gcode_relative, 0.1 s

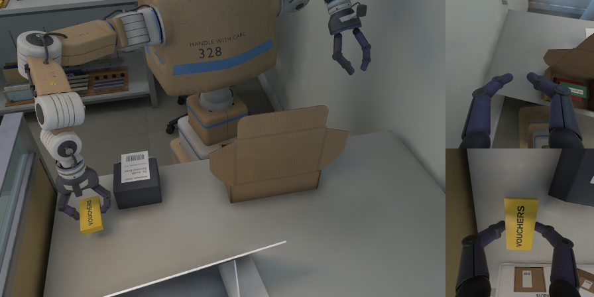R 388 -543 73, 1 0 -100, 16 99 0, 44, tips 0 -30 146, 0 30 146. L 448 198 304, 65 -1 -76, -1 -100 0, 24, tips 0 21 146, 0 -20 147. Base. Camera 1083 -511 832, -66 33 -67, 46 89 -2

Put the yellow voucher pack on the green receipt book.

T1 G91 G1 X-0.3 Y9.4 Z14.8 A-0.1 B0.0 C1.5 S29.1
T2 G91 G1 X0.0 Y0.0 Z0.0 A0.0 B0.0 C0.0 S23.8
